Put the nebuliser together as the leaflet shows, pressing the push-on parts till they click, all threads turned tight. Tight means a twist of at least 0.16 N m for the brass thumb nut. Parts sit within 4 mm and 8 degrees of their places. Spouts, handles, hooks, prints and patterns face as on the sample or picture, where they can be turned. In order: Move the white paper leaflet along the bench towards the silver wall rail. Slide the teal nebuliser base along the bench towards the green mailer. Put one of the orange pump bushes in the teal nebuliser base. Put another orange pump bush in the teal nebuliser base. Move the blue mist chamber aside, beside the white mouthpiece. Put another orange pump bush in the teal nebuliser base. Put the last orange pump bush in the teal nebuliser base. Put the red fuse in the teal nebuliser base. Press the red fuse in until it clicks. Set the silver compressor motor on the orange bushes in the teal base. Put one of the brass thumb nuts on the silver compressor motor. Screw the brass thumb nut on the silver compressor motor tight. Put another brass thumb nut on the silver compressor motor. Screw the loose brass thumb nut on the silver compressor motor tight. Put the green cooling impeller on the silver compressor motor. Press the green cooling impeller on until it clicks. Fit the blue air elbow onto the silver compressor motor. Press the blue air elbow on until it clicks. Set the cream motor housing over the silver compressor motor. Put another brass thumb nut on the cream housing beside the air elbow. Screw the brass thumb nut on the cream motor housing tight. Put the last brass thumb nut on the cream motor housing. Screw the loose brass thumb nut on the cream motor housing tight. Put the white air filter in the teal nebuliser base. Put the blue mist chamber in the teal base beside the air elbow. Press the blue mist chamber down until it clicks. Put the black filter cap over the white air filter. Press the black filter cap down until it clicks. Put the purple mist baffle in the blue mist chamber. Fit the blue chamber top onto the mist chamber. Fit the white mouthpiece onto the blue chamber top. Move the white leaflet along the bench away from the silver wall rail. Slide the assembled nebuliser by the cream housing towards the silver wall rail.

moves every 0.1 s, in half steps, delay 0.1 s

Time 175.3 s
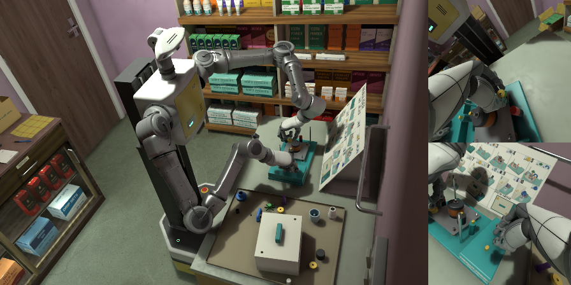C541 R531780513514595526598490482006t517539634i526561636m507561635r489544571e438771451 L543783562500600499597500477017t516466634i525433635m507432635r489457564e548711631

Rm501519508 L497498499504526499500t500499500i500499500m500499500
Lt500500499m500499500
Lt500500499i500498500m500498500
Rm500518508 Lt500500499i500498500
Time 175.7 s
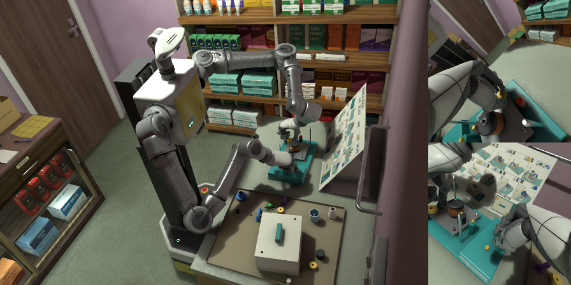C541 R531780513514595526598490481006t517539634i526561636m507561635r489544571e438771451 L543783562500600500580500441020t516468634i525432635m507431635r489456565e549710625

Rt500501500 Lt500501500i500497500m500498500
L500500500500492500500
L500500500500454500500i500499500
L500500500500414500500
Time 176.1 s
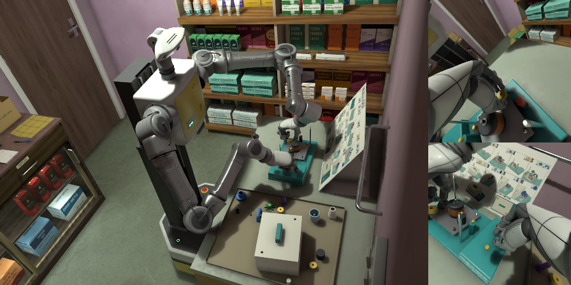C541 R531780513514595526598490481005t517540634i526561636m507561635r489544571e438771451 L542783562500600500581500442024t515469634i525429635m507429635r489456565e549710625

L501500502500390500500r500500501e488498583
L501500504500386500500i500499500m500499500r500500503
L503498501500384500500t500501500r500500504
L501500502498384501500e471488600
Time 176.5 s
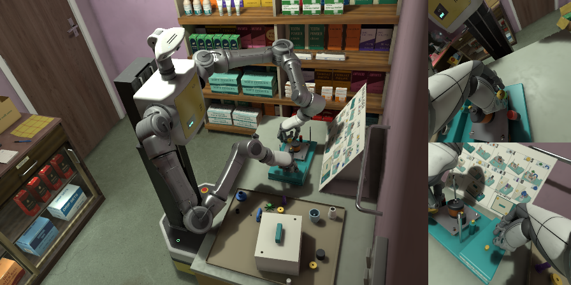C541 R531780513514595526598490482005t517540634i526561636m507561635r489544571e438771451 L542783562501600501600499506025t515470634i525429635m507428635r489456566e546710639

L500500500498382501500r500500503
L500500500498390501500t500499500m500502500r500500503
L498498501496430501500t501496500i500503500m500505500
hold
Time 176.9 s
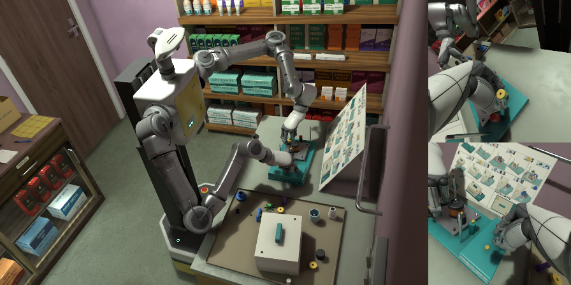C541 R531780513514595526598490481005t517540634i526561636m507561635r489544571e438771451 L542783562500600502572499570026t515470634i525428635m507428635r489456570e540707658

L499500498498498501500i500503501m499500500
L501502497500510500500t500500501i500501500m500501499
L502502499500546500500t500497499m500504498r500500499
L501500497499586498500t500492498i500503499m500506498r500500497e529514429
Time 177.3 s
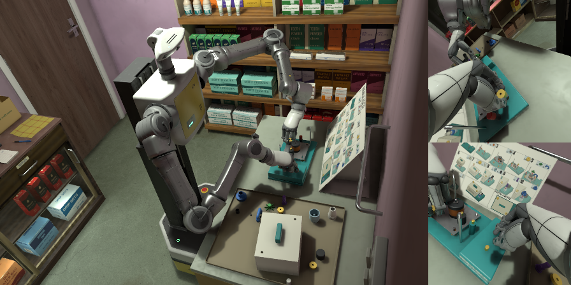C541 R531780513514595526598490482005t517540634i526561636m507561635r489544571e438771451 L542783562500600500557500582020t516467634i525431636m507430636r489456571e539706661

L500498496500610500500t501491497i499504499m499507498
Rm501518508 L499498496500616500500t500491497i499505498m499507498r500500497e534512396
L499498496502616499500t500491497r500500497
L499498496502616499500t500489497i500504499m500507498r500500497
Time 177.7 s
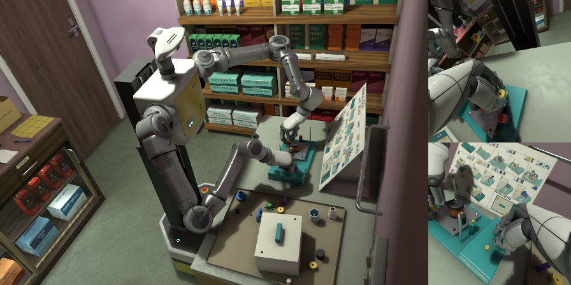C541 R531780513514595526598490481005t517540634i526561636m507561635r489544571e438771451 L543783562500600499596500527018t516466633i525432635m506432635r489456568e545710645

L499498496502616499500t500489497r500500497e517498402
L497498497502608499500t500491498i500502500m500504499
L497498497504568499500t500497499i500500499m500501499r500500501
L497498499504518499500t500500499i500499500m500499500
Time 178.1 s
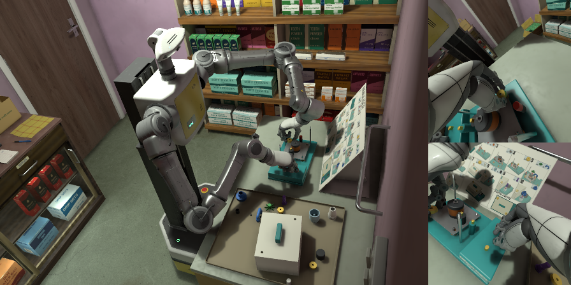C541 R531780513514595526598491481005t517540634i526561636m507561635r489544571e438771451 L543783562500600499591500458017t516466634i525433635m506432635r489456565e548710627

L498500501502458499500
L500500500500414500500t500500499i499499500m500499500
L501500502500390500500i499498500m500498500e489498579
Rm500518508 L501500504500384500500t500500501
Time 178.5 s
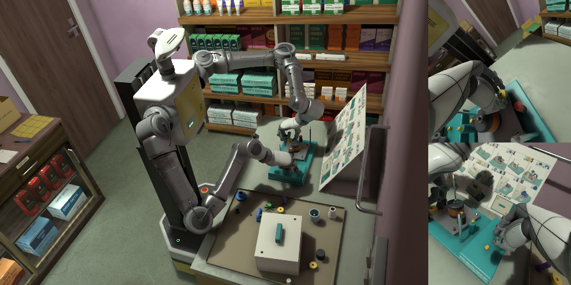C541 R531780513514595526598490482005t517540634i526561636m507561635r489544571e438771451 L542783562500600500594500466021t516468633i525432635m506431635r489456566e548711630

L501498502500382500500t500500501
L501500502500384500500i500501500e471490600
L501500502500384500500m500499500r500500501
L501500502498392501500t500499500i501499501m500501500r500500505e466474587
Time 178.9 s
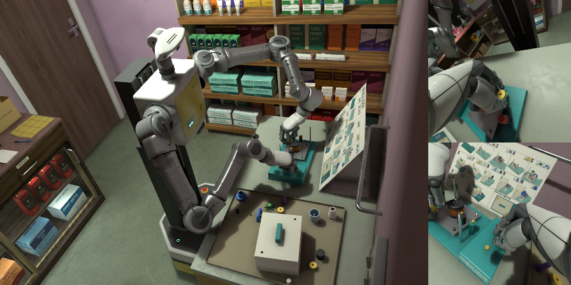C541 R531780513514595526598490481005t517540634i526561636m507561635r489544571e438771451 L542783562500600501593499536023t515469634i524430635m506430635r489456566e544709649

L498498501496430501500i501498500
L499498498t500496499i501500500m500502499r500500503
Lt501492498i500503499m500505498r500500498
L501500497500508500500t501489497i499505499m500506498r500500497
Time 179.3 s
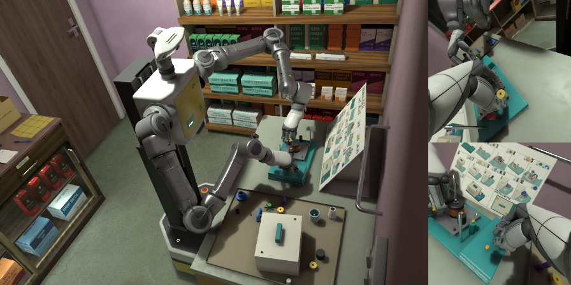C541 R531780513514595526598490481005t517540634i526561636m507561635r489544571e438771451 L542783563500600500556500583022t516467634i526429635m506430635r489456571e539705661

L499500498500546500500t500490497r500500497
L499500498499588498500t500491498i499504499m500506498r500500497
L499500496500610500500t500491498r500500497
L499498496500616500500t500491498r500500497e534512396
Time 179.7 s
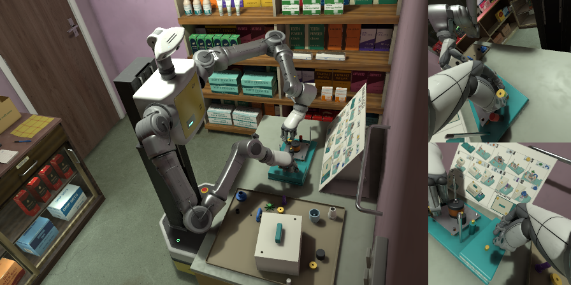C541 R531780513514595526598490481005t517540634i526561636m507561635r489544571e438771451 L543783563501600500578500563018t516465633i525431635m506431635r489456567e542708655

L499498496503616501500t500490497m500506498r500499497
L499500496502616499500t500489497r500499497
Rm501519508 L497500497502618499500t500489497r500499497e516506400
L497500497502608499500t500492498m500504499
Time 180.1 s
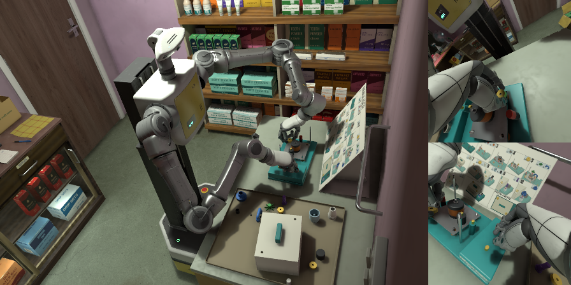C541 R531780513514595526598490481005t517540634i526561636m507561635r489544571e438771451 L543783562500600499599500487017t516465634i525432634m507432635r489455563e547710635

L497498497504570499500t500497499i500501500m500501500r500500501
L497500499502526499500t500500499i500499500m500499500
Lt500500499
L498500501t500500499i500498500m500499500
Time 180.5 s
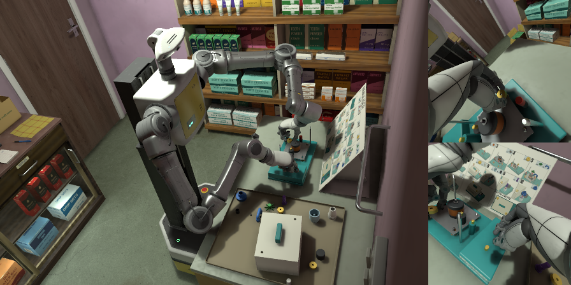C541 R531780513514595526598490481005t517540634i526561636m507561635r489544571e438771451 L543783562500600499580500440019t516467634i525432635m507431635r489455563e549710625

Lt500500501i500498500m500498500
Lt500500501
Li500501500
L500500500502492499500i500501500
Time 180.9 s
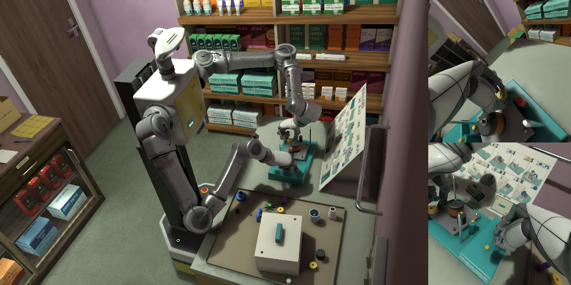C541 R531780513514595526598490481005t517540634i526561636m507561635r489544571e438771451 L542783562500600499580500440023t515469634i525430634m507429635r489455563e549710625

L500500500502454499500t500499499e498496524
Rm500519508 L500500500500414500500
L501500502500390500500
R498526501 L501500504498384501500e482496596
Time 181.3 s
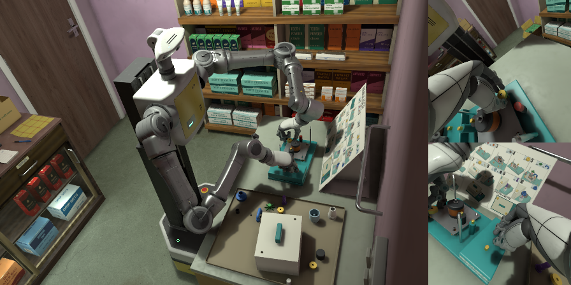C541 R531780513514595526598490482005t517540634i526561636m507561635r489544571e438771451 L542783562501600500594499466023t515469634i525431635m507429635r489455563e548710630

L503498501498384501500
L501498502498384501500
L501500502499384503500t500501500i500499500r500501502e466482602
L501500502498392501500t500501501i501497501m500501500r500501508
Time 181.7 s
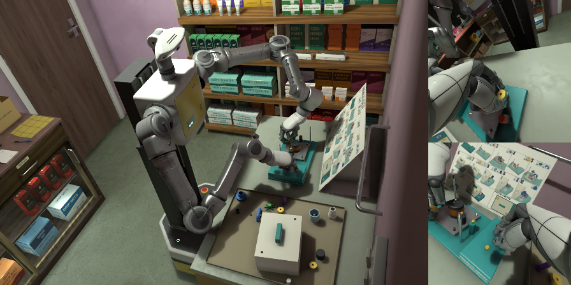C541 R531780513514595526598490481005t517540634i526561636m507561635r489544571e438771451 L542783562501600501593499536022t515468633i525431635m507429635r489455563e544709649

L500500500498430501500t500498501m500504500
hold
L499500498t500499500i500501500m500501500
L499500498498510501500t500496498i499503499m500502498r500500499
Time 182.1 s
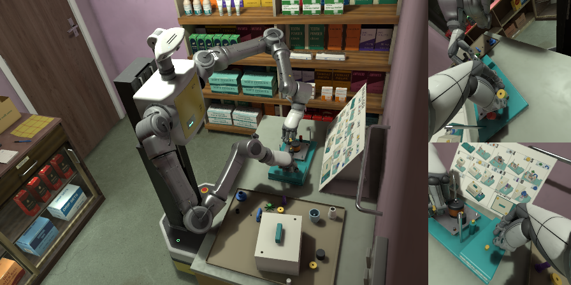C541 R531780513514595526598490481005t517540634i526561636m507562635r489544571e438771451 L542783562500600501556499583022t516468634i526428635m507430636r489456571e539705661

L500500500500548500500t500493498i499504499m500503498r500500497
L501500497500588500500t500497499i500502500m500502499
L500500496500610500500t500497499i500502500m500504499r500500497e534518408
L498500494500614500500t500496499r500500497
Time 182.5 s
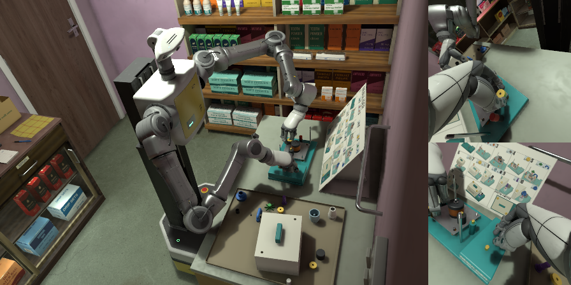C541 R531780513514595526598490481005t517540634i526561636m507561635r489544571e438771451 L543783563500600500578500562019t516465633i525431635m507430635r489456569e542708655

L499498496502616499500t500494499i500503499m500504499r500500497e529506393
L499498496502616499500t500492498m500504499r500500497
Rm501519508 L497500497502616499500t500490497i500503499r500499497e517498402
L497500497502608499500t500492498i499502500r500500498
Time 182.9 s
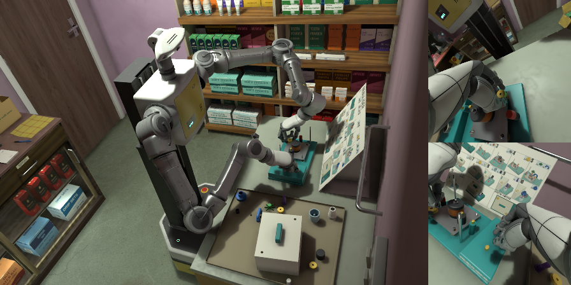C541 R531780513514595526598491481005t517540634i526561636m507561635r489544571e438771451 L543783562500600499599500487018t516466634i526432635m507431635r489456565e547710636

L497498497502570499500t500497499i499500500m500501499r500500501
L497498499502520499500t500501500i500499500m500499500
L497500499502458499500i500499500m500499500
L498500501502412499500i500498500m500498500
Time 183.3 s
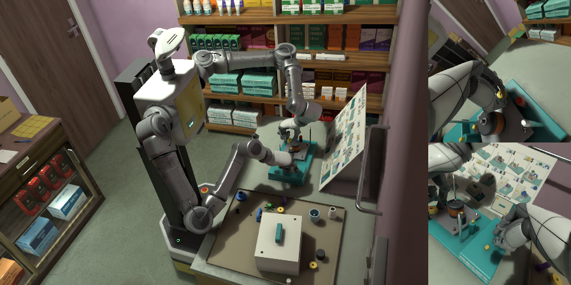C541 R531780513514595526598491481005t517540634i526561636m507561635r489544571e438771451 L543783562499600499581500442019t516467634i525432635m507431635r489456565e549710625

L501500502502390499500t500501500i500498500m500498500e489498579
L501500504500384500500i500498500m500498500
L501500502500384500500i500499500e476490603
L501500502499384503500i500501500
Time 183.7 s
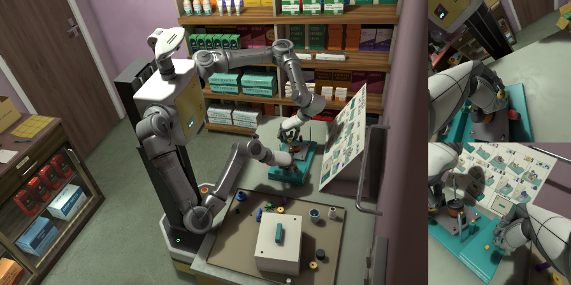C541 R531780513514595526598490481005t517540634i526561636m507561635r489544571e438771451 L542783562501600500600499506023t515469634i525430635m507429635r489456565e547710639

L501500502498384501500t500501500i501500500r500500502
L501500502498390501500t500499500m500501500r500501506e464476592
L498498501498430501500t501496501i500502501m500504501
Li500503501
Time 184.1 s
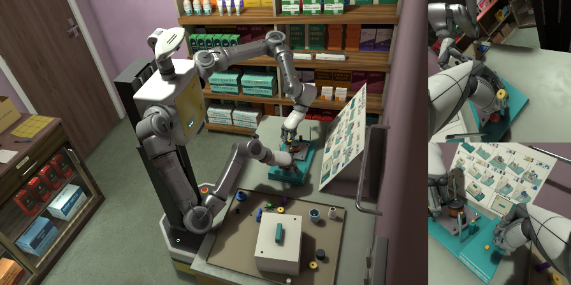C541 R531780513514595526598491481005t517540634i526561636m507561635r489544571e438771451 L542783563500600501565499576024t515469634i526430635m507429635r489456567e540706659

Rm500518507 Li500504500m500499500
L502502499498508501500t500497498i500500499m500502498
L500502500500546500500t501493497i499501499m500504498r500499498
L499502498500588500500t500494498i499502499r500500497
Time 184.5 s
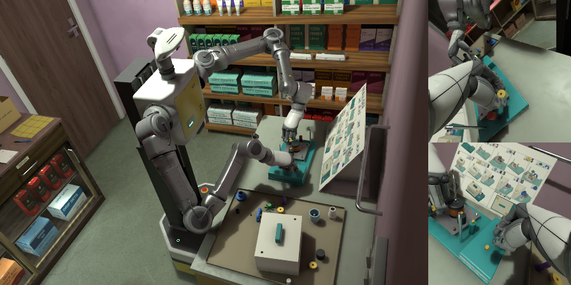C541 R531780513514595526598490481005t517540634i526561636m507562635r489544571e438771451 L542783563500600500558500582019t516466635i526432635m507429635r489457571e539705661

L500500494500610500500t500494498i499504499r500500497e535516406
L499498496500616500500t500492498i499504499m500505498r500500497
Rt500499500 L499498496502616499500t500490497r500500497
Rm501518508 L499500496502616499500t500490497m500505498r500500497e522510394
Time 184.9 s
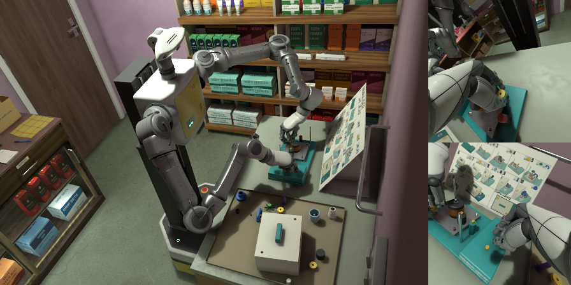C541 R531780513514595526598491481005t517540634i526561636m507561635r489544571e438771451 L543783562500600499593500537018t516465634i525432635m507431635r489457568e545709645

L497500497502616499500t500489497r500499497
Rm501517508 L497498497502608499500t500492498m500503499r500500498e511498415
L497498497502570499500t500497500i500501500m500501500r500500501
L495500498502526499500t500500499i500499500m500499500
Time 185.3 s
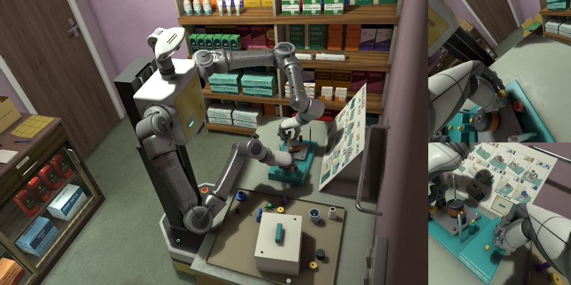C541 R531780513514595526598491481005t517540634i526561636m507561635r489544571e438771451 L543783562500600499587500450017t516466634i525433635m507432635r489456564e548710627

Rm500517508 L496500500t500500499m500499500
Lt500500499i500499500m500498500
L499500498502500499500i500498500m500498500
Lt500499500m500498500
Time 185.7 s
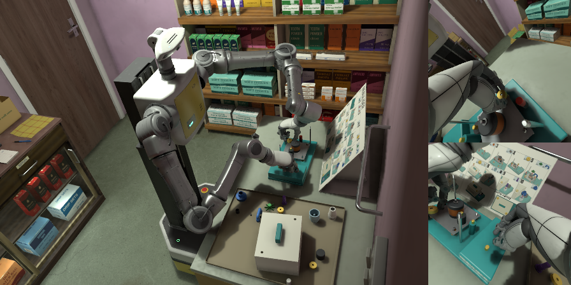C541 R531780513514595526598491481006t517540634i526561636m507561635r489544571e438771451 L542783562500600499581500441021t515469634i525432635m507430635r489456565e549710625

L500500500m500499500
Rm500516508
hold
L500500500500476500500t500501500i500499500m500499500
L502500499500432500500
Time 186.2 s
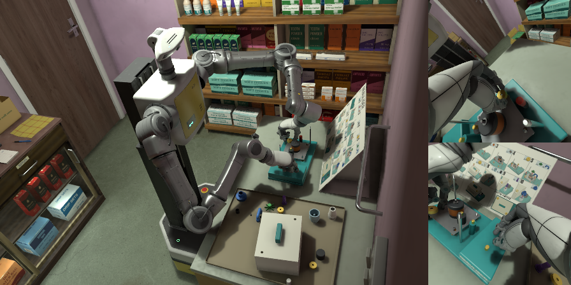C541 R531780513514595526598490482006t517540634i526561636m507561635r489544571e438771451 L542783562500600500581500441023t515469634i525430635m507429635r489456565e549710625

L503500501500400500500e492498569
L503500501500386500500t500501500i500499500m500499500r500500502
L501498502500384500500t500502500i500498500r500500504
L501498502498384501500r500500504e475490599
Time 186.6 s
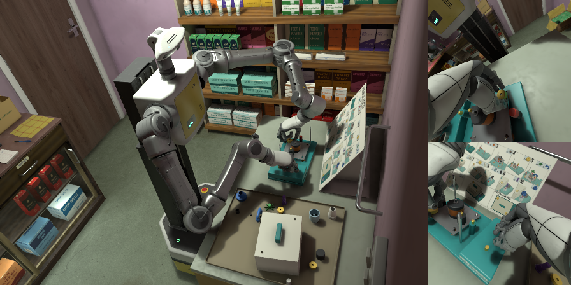C541 R531780513514595526598490482006t517540634i526561636m507561635r489544571e438771451 L543783562501600500600499496025t515470634i525429635m507428635r489456566e547710637

L501498502498384501500r500500503
L500500500498384501500m500499500r500500502
L498500501498408501500t500497500i501502500m500503500
L497498499496454501500t501494500i501505500m500506500r500500501
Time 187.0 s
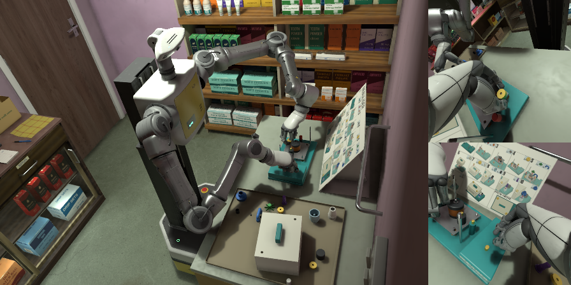C541 R531780513514595526598490482006t517540634i526561636m507561635r489544571e438771451 L543783562501600502571498570028t515472634i525427635m507427635r489456570e541707656

Rm501516507 Lt501491500i500508500m500509500
Rm501516507 Lt500497500i500503500m500501500
Lt500501500i500499500m500501500
L500500500500502500500t501485495i499506498m499508496r500500499
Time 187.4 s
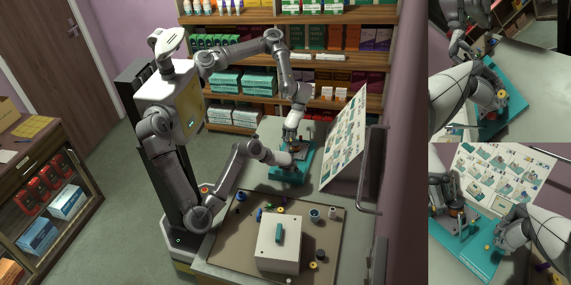C541 R531780513514595526598490481006t517540634i526561636m507561635r489544571e438771451 L542783562500600500556500583020t516467634i526432635m507431636r489456571e539706661

L502500499500518500500t503470488i498514495m499516493r500500497e508498482
L501500497500546500500t505460480i497520492m499521489
L499500498500568500500t504462481m499521490r500500497
L499500496500576500500t504463482i496520492r500500497
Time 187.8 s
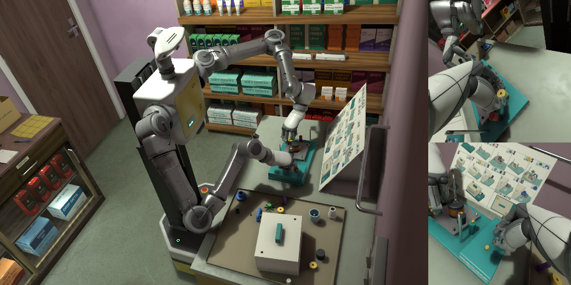C541 R531780513514595526598490481006t517540634i526561636m507561635r489544571e438771451 L543783562500600500572500570015t516464633i526433635m508432635r489456568e540706658

L499500496500578500500t504463482r500500497
L499500498500578500500t504462481r500500497e523510425
L497500499502578499500t504462481r500499497
L498498501502578499500t504462481i497521492m499518491r500499497
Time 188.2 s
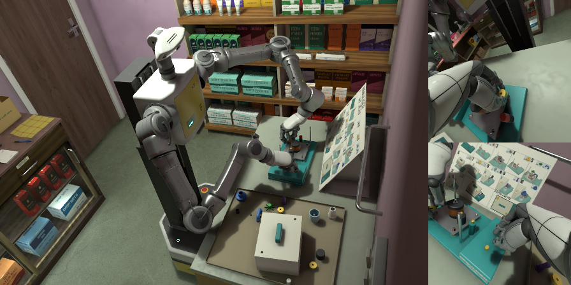C541 R531780513514595526598490481006t517540634i526561636m507561635r489544571e438771451 L543783562500600499597501523015t516464633i525432635m507434635r489456565e545709645

L498500501502576499500t504462481r500499497e515500431
Rm500517508 L498500501502576499500t504462481
L499500503501578497500t504462481r500499498
L499500503501578497500t504462481
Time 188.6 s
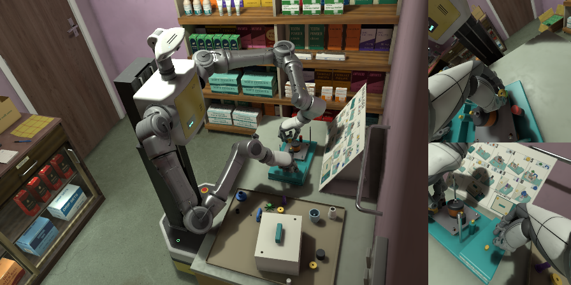C541 R531780513514595526598490481006t517540634i526561636m507561635r489544571e438771451 L542783561500600499595500470014t516464633i525432635m508435635r489455561e548710632

L500498504502562499500t502480493i499511497m499508497
L501498504t500499500i500501500m500499500r500501501
Lt500501500i500500499
L502500506499500498500i500500499m501498500
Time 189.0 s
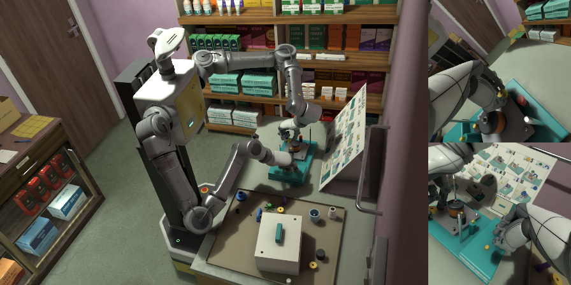C541 R531780513514595527598490482006t517540634i526561636m507561635r489544571e438771451 L542783561499600500580500440016t516465634i525431635m507436635r489455561e549710624

Li500500499m501498500
Rm500517507 Lt500499499i500499500m501498500
Lt500503499i500495500m501493500
Lt499505500i500494501m500491501r500501505
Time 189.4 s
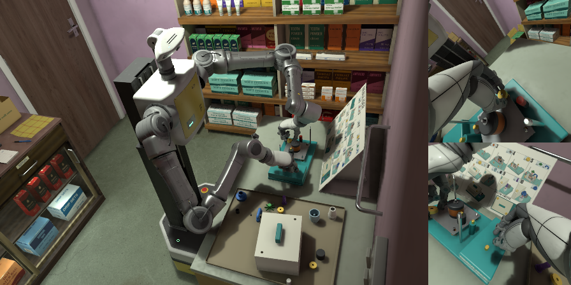C541 R531780513514595526598490482006t517540634i526561636m507561635r489544571e438771451 L542783562500600500580500440020t516468634i525430635m508433635r489455561e549710625

Lt499506500i500496500m499492500r500501506
Lt499503501i501499501m499497501r500501506
L499500498500490500500i501501500m499501500r500500505
L500500500500452500500t500499500i500502500r500500504e498496529
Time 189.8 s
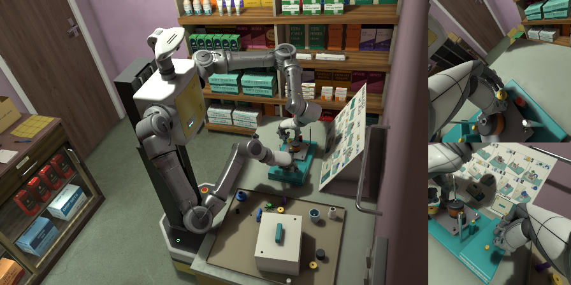C541 R531780513514595526598490482006t517540634i526561636m507561635r489544571e438771451 L543783562500600500580500441033t515473634i525425635m507424635r489457568e549710625

L503500501500410500500t500499500
L503500503500386500500i500501500
L501500504501390502500t500499500m500502500e483496592
L501498504499428503500t501496500i500504500m500505500
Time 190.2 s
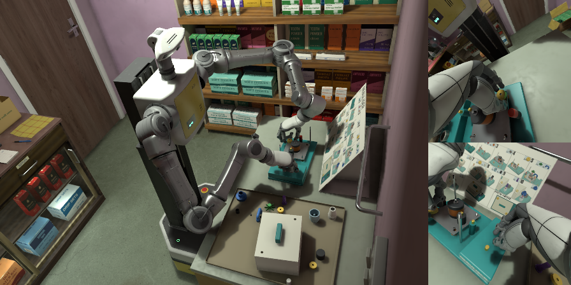C541 R531780513514595526598490482006t517540634i526561636m507561635r489544571e438771451 L543783562501600500600499498030t515472634i525427635m507426635r489457571e547710635

Rm500516508 Lt501492500i500508500
Lt501491500i500507500m500505500
L501500497500502500500t501497500m500500499
Lt500501500i500501500m500502499
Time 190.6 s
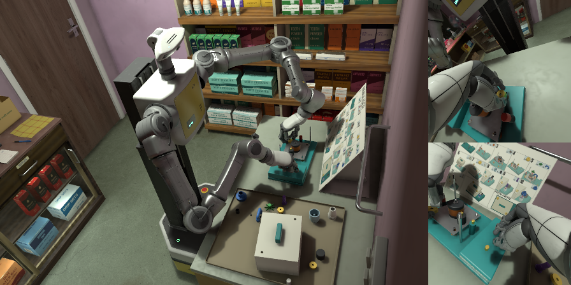C541 R531780513514595526598490482006t517540634i526561636m507561635r489544571e438771451 L543783563500600500598500519018t516466634i526433636m507429636r489457571e546709643

L502500499500506500500t501486495i499508497m500509496r500500499
L500500500500532500500t503471488i497515494m499517493r500500497
L499500498500560500500t503470487i497516494m499517493
Rm501516507 L499500498500576500500t503473489i498514495r500500497e514500433
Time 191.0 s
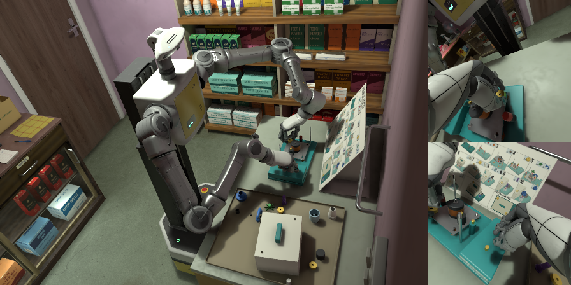C541 R531780513514595526598490481006t517540634i526561636m507561635r489544571e438771451 L543783563500600500600500504014t516463633i525435635m506431635r489456569e546710641

L499500496500578500500t503470487i498515494m500516493r500500497
L496500495499580498500t503467485i497517494m500518492r500500497
L496500495501576497500t502473489i498510496m500515494
L493498494502550499500t501491497i500503499m501506498r500500501
